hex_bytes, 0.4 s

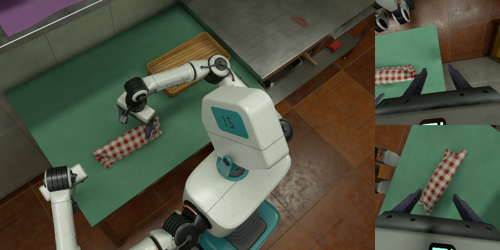R -116 1139 564, -7 100 -3, -84 -5 54, 104. L -316 1107 322, -15 97 21, -79 0 -61, 70. Base. Camera 1235, 7 89 45, 100 -7 0

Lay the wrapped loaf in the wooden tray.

95292C8128268B6BDA2FD8008057FD80080080073F800800800
